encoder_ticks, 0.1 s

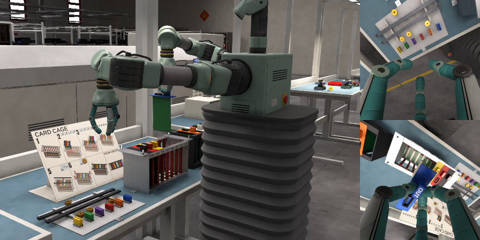R joints 100 14 -77 97 -126 130 129, 453 -10 411, 0 0 -100, 1 100 0, 7, tips 0 -15 145, 4 9 141, -5 9 142. L joints 106 74 -102 113 -121 112 -87, 408 410 315, 0 0 -100, 1 -100 0, 34, tips 0 25 147, 21 -12 147, -22 -12 147. Torso joints 450. Base. Camera -562 1376 627, 55 -81 -20, -83 -56 2
3181,2209,1170,3152,615,3528,3510,7,0,-15,145,4,9,141,-5,9,142,3255,2885,893,3332,671,3322,1054,34,0,25,147,21,-12,147,-22,-12,147,450,0,0,2048

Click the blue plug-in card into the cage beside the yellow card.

3172,2124,1169,3099,602,3513,3547,45,0,25,112,-29,-17,100,30,-17,99,3255,2884,893,3332,671,3322,1055,34,0,25,147,21,-12,147,-22,-12,147,450,0,0,2048
